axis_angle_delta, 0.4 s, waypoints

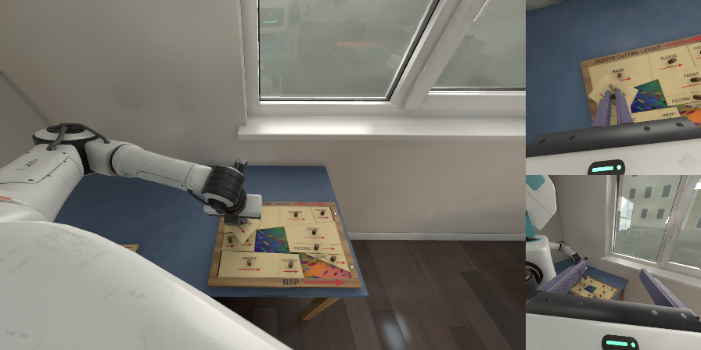R 254 -394 523, 58 80 -14, 80 -59 -8, 128. L 377 223 89, 28 12 -95, 37 -93 -1, 12. Base. Head 26 46. Camera 142 35 587, 62 31 -72, 44 -90 0

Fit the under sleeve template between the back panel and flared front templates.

right position: 0.0 0.0 0.0
left position: 0.8 -5.2 -0.5; rotation: 0.00 -0.02 1.00 25.9; gripper: 0.0
base: 0.0 0.0 0.0
head: -0.2 -0.2
